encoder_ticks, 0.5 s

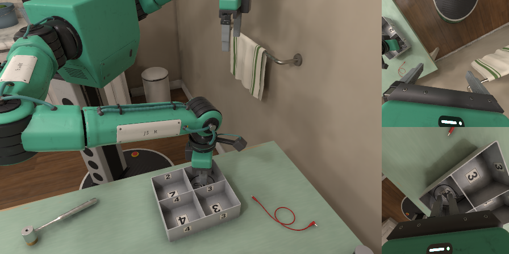R joints 93 53 -105 100 89 -77 -148, 590 -313 35, 0 0 -100, 26 -97 0, 16. L joints 112 12 -90 82 -69 97 -109, 579 -28 319, 0 0 -100, 0 100 0, 110. Torso joints 615. Camera 759 -756 587, -32 72 -62, 93 37 -5
3103,2656,849,3188,3062,1176,359,16,3326,2184,1022,2976,1263,3157,807,110,615

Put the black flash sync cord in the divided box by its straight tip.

3195,2676,882,3224,3124,1080,368,16,3326,2184,1022,2977,1262,3156,808,110,615
